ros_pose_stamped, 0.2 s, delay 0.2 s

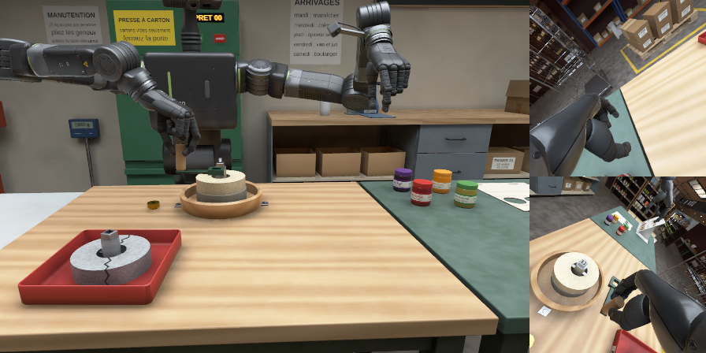R 447 0 175, 1 4 -100, 6 100 4, 13, tips 15 32 124, 23 60 126, 6 60 125, -10 41 57, -22 40 52. L 470 451 272, 0 0 -100, -100 0 0, 33, tips 15 -13 124, 15 -80 125, 6 -43 74, -10 -41 66, -21 -39 60. Camera 1224 105 326, -96 11 -27, 11 99 0
right_pose: {position: {x: 0.4466, y: 0.0000, z: 0.1754}, orientation: {x: 0.032, y: 0.999, z: 0.018, w: 0.004}}
right_gripper: {position: 0.0132}
right_thumb: {thumb_x: 0.0152, thumb_y: 0.0319, thumb_z: 0.1240}
right_index: {index_x: 0.0233, index_y: 0.0603, index_z: 0.1255}
right_middle: {middle_x: 0.0056, middle_y: 0.0600, middle_z: 0.1250}
right_ring: {ring_x: -0.0097, ring_y: 0.0408, ring_z: 0.0570}
right_little: {little_x: -0.0216, little_y: 0.0404, little_z: 0.0521}
left_pose: {position: {x: 0.4697, y: 0.4509, z: 0.2722}, orientation: {x: -0.707, y: 0.707, z: 0.000, w: 0.000}}
left_gripper: {position: 0.0335}
left_thumb: {thumb_x: 0.0148, thumb_y: -0.0132, thumb_z: 0.1243}
left_index: {index_x: 0.0147, index_y: -0.0802, index_z: 0.1254}
left_middle: {middle_x: 0.0064, middle_y: -0.0432, middle_z: 0.0738}
left_ring: {ring_x: -0.0097, ring_y: -0.0405, ring_z: 0.0656}
left_little: {little_x: -0.0215, little_y: -0.0392, little_z: 0.0595}

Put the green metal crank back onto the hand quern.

right_pose: {position: {x: 0.3597, y: 0.0050, z: 0.2032}, orientation: {x: 0.040, y: 0.999, z: 0.031, w: -0.001}}
right_gripper: {position: 0.0004}
right_thumb: {thumb_x: 0.0181, thumb_y: 0.0547, thumb_z: 0.1159}
right_index: {index_x: 0.0210, index_y: 0.0462, index_z: 0.1206}
right_middle: {middle_x: 0.0054, middle_y: 0.0485, middle_z: 0.1193}
right_ring: {ring_x: -0.0106, ring_y: 0.0434, ring_z: 0.0556}
right_little: {little_x: -0.0215, little_y: 0.0413, little_z: 0.0515}
left_pose: {position: {x: 0.4698, y: 0.4510, z: 0.2721}, orientation: {x: -0.707, y: 0.707, z: 0.000, w: 0.000}}
left_gripper: {position: 0.0338}
left_thumb: {thumb_x: 0.0147, thumb_y: -0.0133, thumb_z: 0.1243}
left_index: {index_x: 0.0148, index_y: -0.0803, index_z: 0.1254}
left_middle: {middle_x: 0.0064, middle_y: -0.0439, middle_z: 0.0733}
left_ring: {ring_x: -0.0097, ring_y: -0.0404, ring_z: 0.0648}
left_little: {little_x: -0.0212, little_y: -0.0391, little_z: 0.0590}
